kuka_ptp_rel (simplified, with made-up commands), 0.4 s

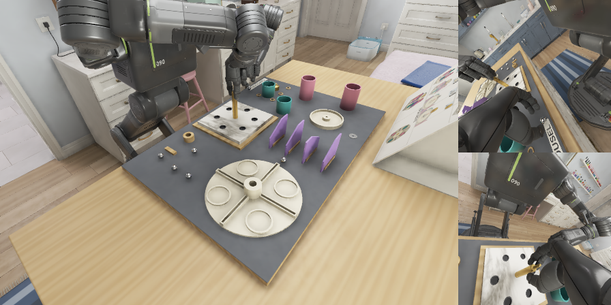R joints 121 21 -113 83 -26 80 86, 420 -1 1003, 0 0 -100, -79 61 0, 13, tips 15 34 124, 25 62 126, 6 61 125, -11 43 56, -22 41 51. L joints 77 70 -63 131 109 -70 -31, 316 204 934, 0 0 -100, 0 100 0, 30, tips 15 -24 124, 24 -70 125, 6 -69 125, -10 -40 66, -21 -39 60. Torso joints 231. Base. Camera 841 -497 1341, -51 55 -66, 76 65 -5

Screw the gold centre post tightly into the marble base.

R: PTP_REL {A1 -2.39, A2 -12.99, A3 4.01, A4 -9.49, A5 -12.04, A6 25.45, A7 -38.02}
R: GRIP(15.9)
R: SET_index({index_x -0.9, index_y 1.2, index_z -0.9})
R: SET_middle({middle_x 0.0, middle_y -0.3, middle_z 0.0})
L: PTP_REL {A1 0.22, A2 -0.05, A3 0.12, A4 0.17, A5 0.05, A6 -0.11, A7 0.31}
L: GRIP(29.6)
SET_torso({t1 -0.9})
